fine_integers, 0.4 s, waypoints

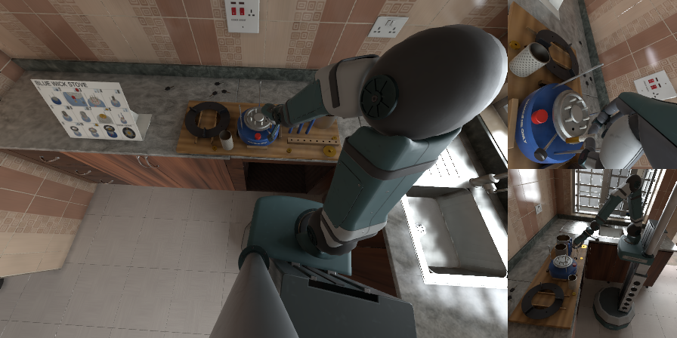R 483 204 230, 29 -18 -94, 66 75 5, 0, tips 18 35 106, 20 54 108, 7 44 68. Base. Head 12 67. Camera -4 185 831, 38 8 -92, 20 -98 0
48344,20395,23030,9964,26154,-998,0,1771,3470,10619,1956,5407,10781,654,4362,6842,0,0,0,2045,11718

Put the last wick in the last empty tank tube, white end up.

55706,23164,18588,10209,26082,-955,0,1817,3648,10537,1980,5220,10679,651,4364,6865,12,2,-5,2046,11717
